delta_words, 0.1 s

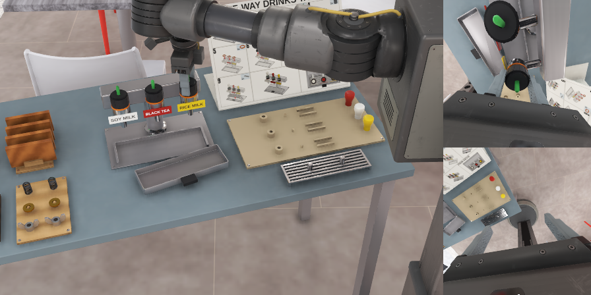R 475 684 1296, 0 100 0, 100 0 0, 110. L -113 940 1284, 1 100 0, 20 0 98, 44. Base. Camera 1131, -2 67 74, 100 3 0

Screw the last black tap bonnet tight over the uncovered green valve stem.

R right 0 L left 1 cw 27 tipleft 1 close 9 B500500500
